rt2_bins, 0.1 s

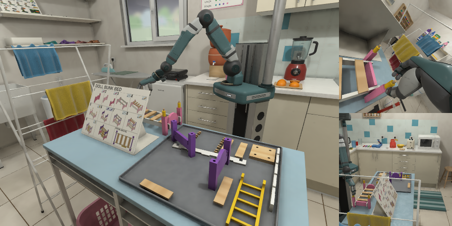R 618 -180 147, 21 -12 -97, 93 -27 23, 35, tips 15 22 125, 21 71 125, 4 72 126. Base. Camera 850 930 462, -32 -87 -37, -93 36 -4

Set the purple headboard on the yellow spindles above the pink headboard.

0 127 132 133 125 131 133 143 128 128 128 128 128 128 128 128 128 128 128 128
